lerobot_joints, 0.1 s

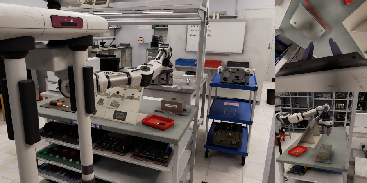R joints 45 90 -65 54 74 -110 129, 859 -237 185, 0 -1 -100, -84 55 0, 52. Torso joints 661. Base. Camera -567 -669 514, 89 38 -25, 40 -92 1
{"j1.pos": 45.3, "j2.pos": 89.7, "j3.pos": -64.6, "j4.pos": 53.5, "j5.pos": 73.6, "j6.pos": -110.1, "j7.pos": 128.5, "grip.pos": 48, "t1.pos": 661.1, "forward.pos": 0.0, "left.pos": 0.0, "turn_left.pos": 0.0}

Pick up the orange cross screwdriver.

{"j1.pos": 44.5, "j2.pos": 93.7, "j3.pos": -69.0, "j4.pos": 50.9, "j5.pos": 78.8, "j6.pos": -108.5, "j7.pos": 113.3, "grip.pos": 48, "t1.pos": 660.7, "forward.pos": 0.0, "left.pos": -0.1, "turn_left.pos": 0.0}
